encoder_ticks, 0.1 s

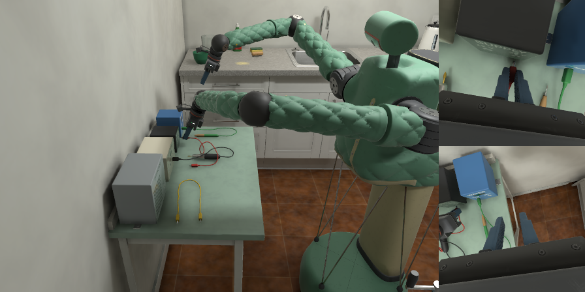R joints -10 107 15 115 -92 67 -135, 690 -578 245, 42 -9 -90, -21 -98 0, 28. L joints 100 -8 -109 76 -101 65 -102, 811 -357 51, 42 -9 -90, -21 -98 0, 11. Torso joints 578. Camera 886 1072 816, -14 -85 -50, -98 17 -2
1930,3262,2214,3359,1005,2808,507,28,3185,1958,803,2914,894,2783,888,11,578

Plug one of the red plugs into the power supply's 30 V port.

1931,3262,2213,3359,1005,2809,507,28,3185,1957,804,2908,895,2783,884,0,578
